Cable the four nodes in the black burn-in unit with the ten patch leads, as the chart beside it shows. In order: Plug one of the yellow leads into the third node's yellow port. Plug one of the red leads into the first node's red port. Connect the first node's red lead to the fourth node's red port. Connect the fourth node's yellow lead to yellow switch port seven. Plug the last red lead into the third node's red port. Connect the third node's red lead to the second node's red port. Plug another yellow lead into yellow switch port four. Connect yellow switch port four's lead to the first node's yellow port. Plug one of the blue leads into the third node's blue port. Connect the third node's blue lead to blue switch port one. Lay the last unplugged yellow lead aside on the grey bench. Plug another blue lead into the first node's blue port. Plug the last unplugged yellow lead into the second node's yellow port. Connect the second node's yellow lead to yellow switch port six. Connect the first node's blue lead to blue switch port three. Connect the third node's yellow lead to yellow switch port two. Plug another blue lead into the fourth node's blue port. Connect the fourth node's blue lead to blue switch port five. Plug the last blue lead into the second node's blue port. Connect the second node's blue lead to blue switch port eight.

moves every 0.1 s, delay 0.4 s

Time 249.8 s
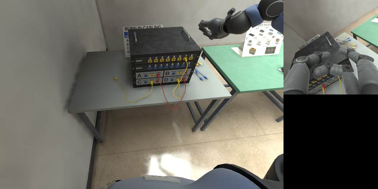C549 R590577432498548588584548476000t500487668i515535678m485475619e679567299 E493549

B554460499
B552462499
B547465499
B542469500
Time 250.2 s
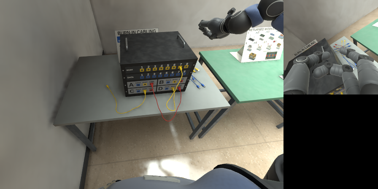C550 R590577431498548588584548476000t500487668i515535678m485475619e679566298 E493549

B537473500
B531478499
B524483499
B515488500
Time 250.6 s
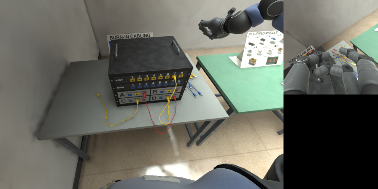C550 R590577431498548588584548476000t500487668i515535678m485475619e680566301 E493549

B507494500
hold
hold
hold
